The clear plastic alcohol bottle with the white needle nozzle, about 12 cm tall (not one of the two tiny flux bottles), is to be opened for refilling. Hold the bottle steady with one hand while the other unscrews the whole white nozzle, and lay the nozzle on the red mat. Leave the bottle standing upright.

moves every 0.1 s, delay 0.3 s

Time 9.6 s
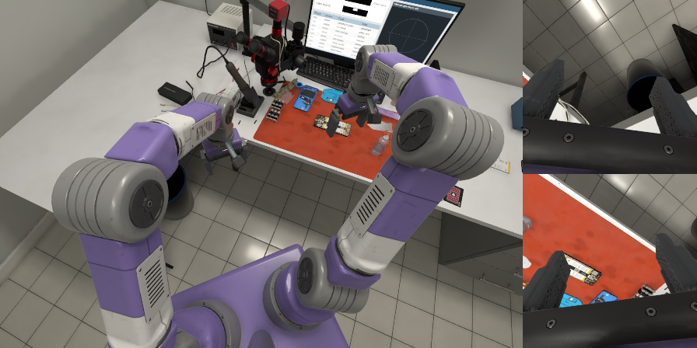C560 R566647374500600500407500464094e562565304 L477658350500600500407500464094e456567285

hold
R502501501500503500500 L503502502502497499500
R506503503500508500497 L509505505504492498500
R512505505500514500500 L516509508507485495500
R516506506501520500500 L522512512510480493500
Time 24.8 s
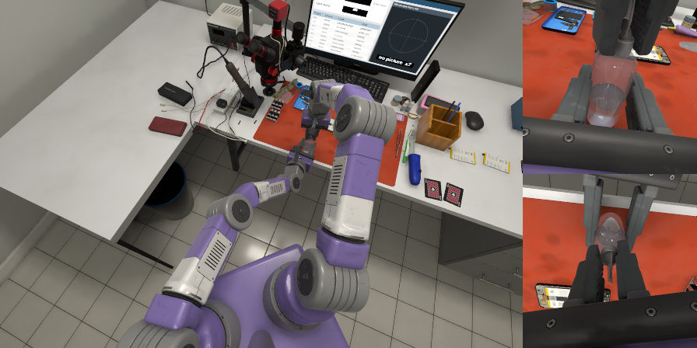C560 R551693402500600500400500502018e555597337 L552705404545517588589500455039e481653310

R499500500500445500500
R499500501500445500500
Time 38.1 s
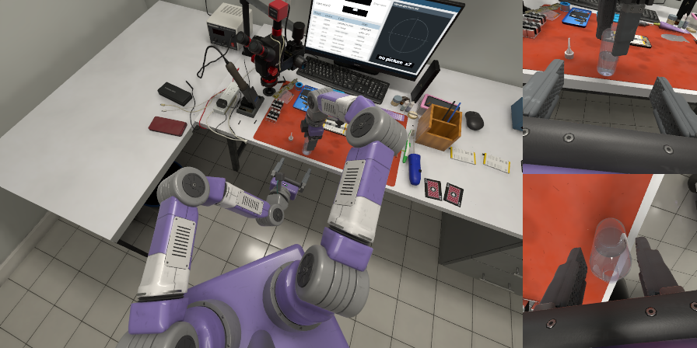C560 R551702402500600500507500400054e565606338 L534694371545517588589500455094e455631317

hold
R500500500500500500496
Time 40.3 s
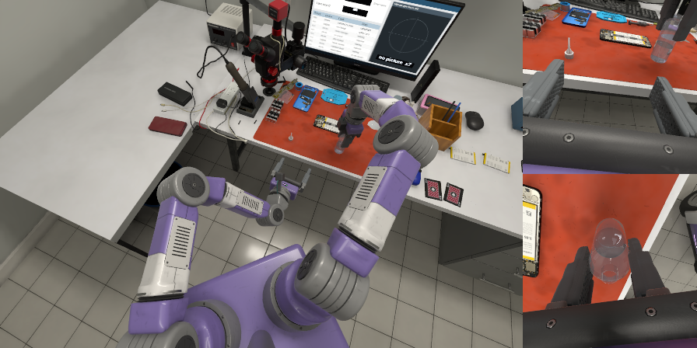C560 R585696398500600500507500400039e578605331 L534694371545517588589500454094e455631317

R543500496
R542502496
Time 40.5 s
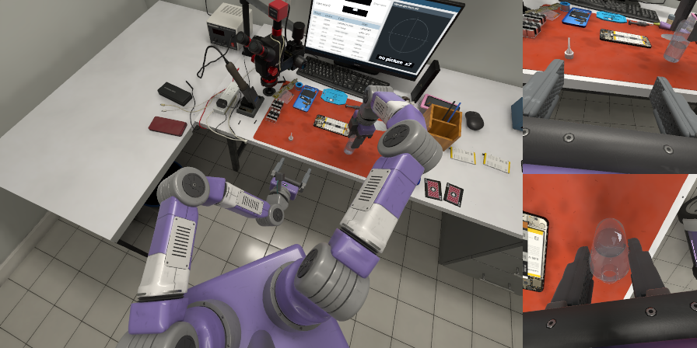C560 R595696397500600500507500400039e581608329 L534694371545517588589500454094e455631317

R539505497
R529510498
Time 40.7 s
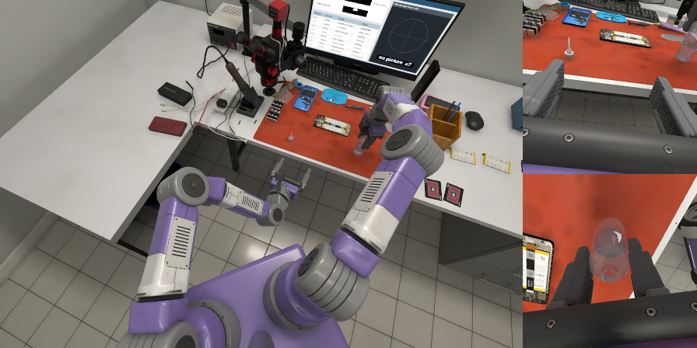C560 R604696396500600500507500400039e584611328 L534694371545517588589500454094e455631317

R518514499
R509513499
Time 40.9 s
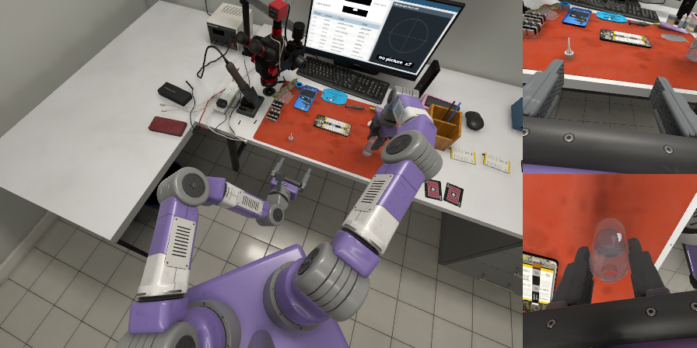C560 R613696395500600500507500400039e586615328 L534694371545517588589500454094e455631317

R503509499
R500505500
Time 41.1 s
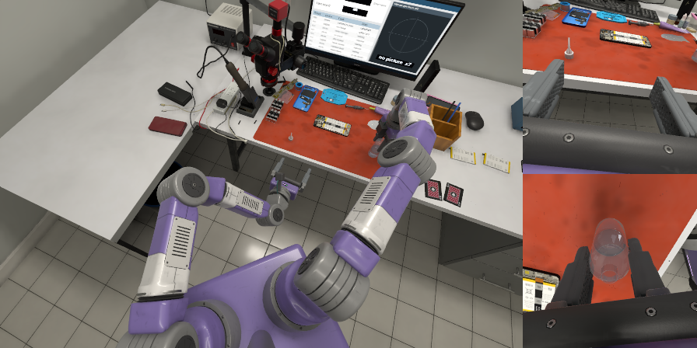C560 R619699394499600500507500400039e586621329 L534694371545517588589500454094e455631317

hold
R500500501
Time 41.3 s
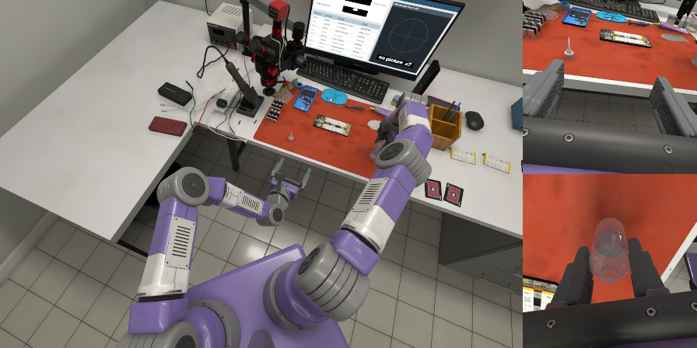C560 R620701394500600500507500400039e586625330 L534694371545517588589500454094e455631317

hold
hold
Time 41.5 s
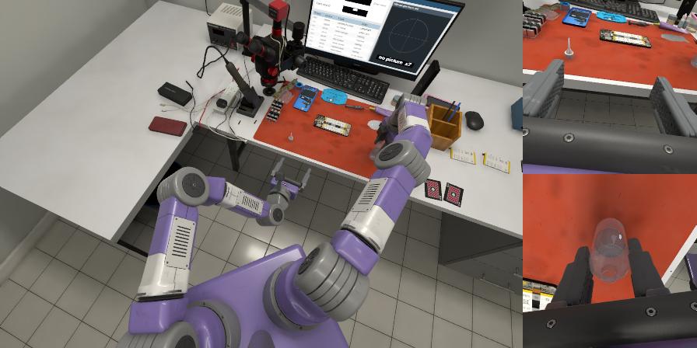C560 R620702394500600500507500400039e586626330 L534694371545517588589500455094e455631317

R500500500500500500530
hold
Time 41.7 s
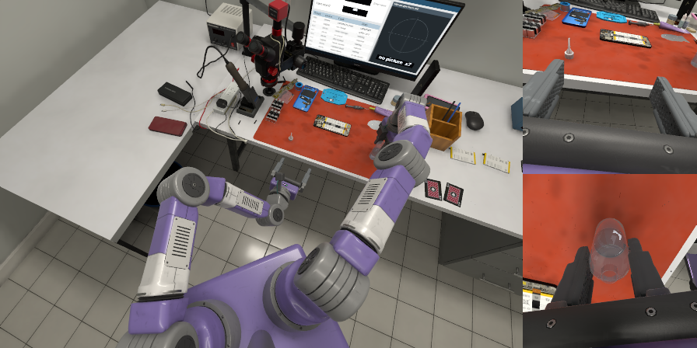C560 R620702394500600500507500400039e586626330 L534694371545517588589500455094e455631317

hold
hold
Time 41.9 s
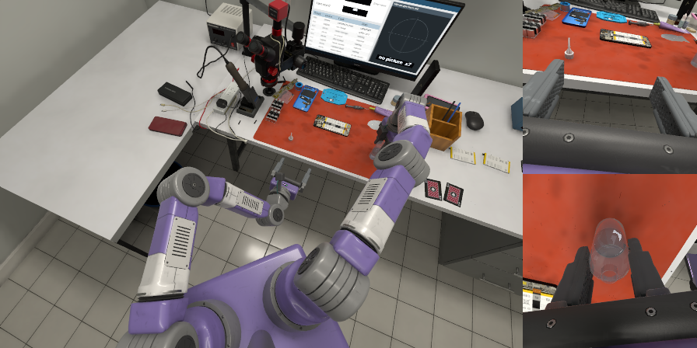C560 R620702394500600500507500400039e586626330 L534694371545517588589500455094e455631317

hold
hold
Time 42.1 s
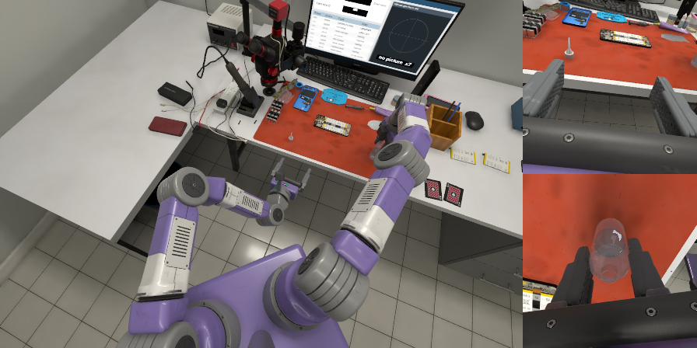C560 R620702394500600500507500400043e586626330 L534694371545517588589500455094e455631317

R500499500
R500491500
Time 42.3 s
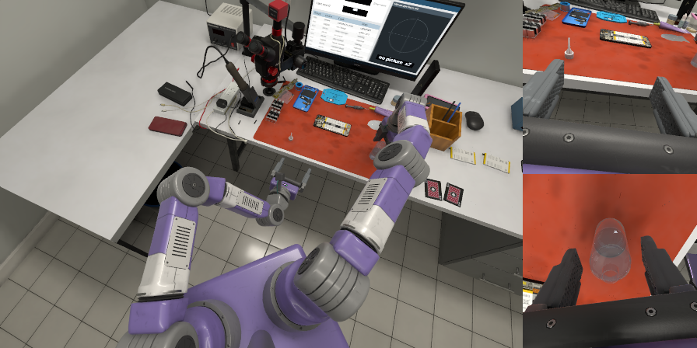C560 R620702394500600500507500400070e586626330 L534694371545517588589500455094e455631317

R499482499
R498471498
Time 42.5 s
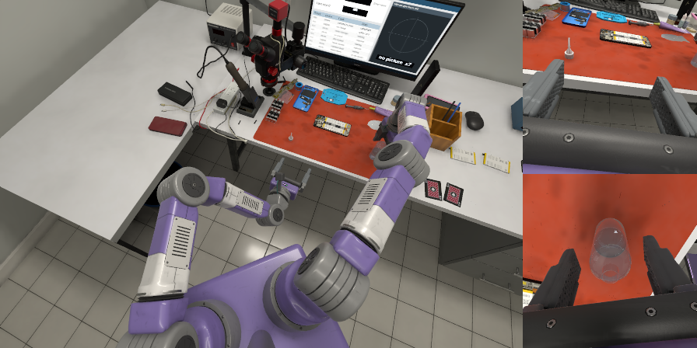C560 R620702394500600500507500400069e586626330 L534694371545517588589500455094e455631317

R497463495
R495459491
